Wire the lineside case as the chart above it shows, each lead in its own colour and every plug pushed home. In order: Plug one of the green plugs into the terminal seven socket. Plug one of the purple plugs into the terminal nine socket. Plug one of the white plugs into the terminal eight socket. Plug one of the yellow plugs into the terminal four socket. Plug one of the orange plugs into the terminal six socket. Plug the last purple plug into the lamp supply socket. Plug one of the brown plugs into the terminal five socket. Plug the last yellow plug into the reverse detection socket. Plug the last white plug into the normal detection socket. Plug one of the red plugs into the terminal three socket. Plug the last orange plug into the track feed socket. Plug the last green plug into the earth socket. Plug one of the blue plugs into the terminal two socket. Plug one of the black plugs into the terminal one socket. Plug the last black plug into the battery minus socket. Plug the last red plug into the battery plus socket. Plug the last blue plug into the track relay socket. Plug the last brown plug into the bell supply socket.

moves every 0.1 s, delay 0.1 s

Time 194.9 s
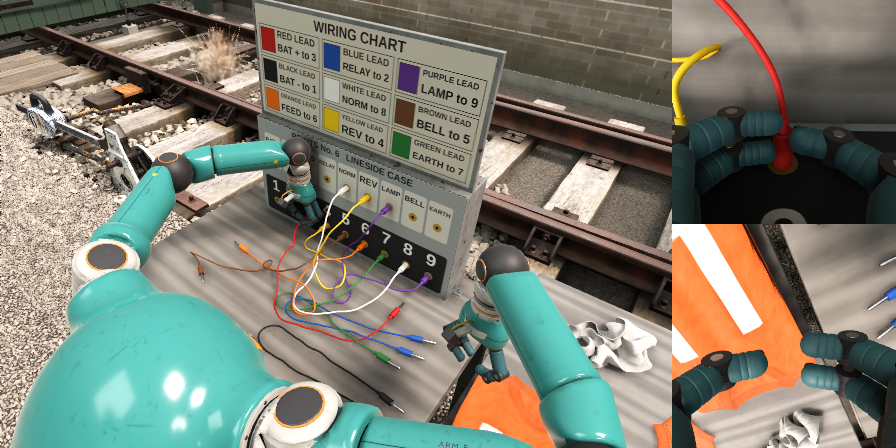C538 R561677376500600500452500588021t500481630i512518631m488519630e564624301 L479702511506600507424500565006t500512629i512490629m488488630e406644480

R495502504500508500500 L490485491500509500500t500507501i500493501m500494501
R492503506500510500500 L489488491500520500500t500502500i500498501
R491504508500511500500 L490492493500530500500m500499500
R491505509500511500500 L491494495499535501500m500501500
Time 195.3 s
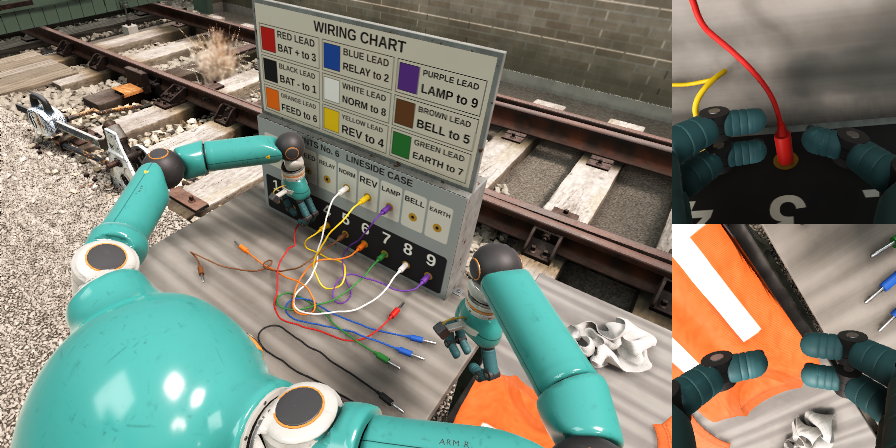C538 R558679378500600500466500594021t500481630i512518631m488519630e565625304 L474696507507600506441499581022t500520630i512481631m488481631e399641480

R490505509501511500500 L492495495499535501500m500501500
R489505509501511500500 L491496495499535501500
R488505510500510500500 L490497495499536501500
R488506511500510500500 L490497495499536500500
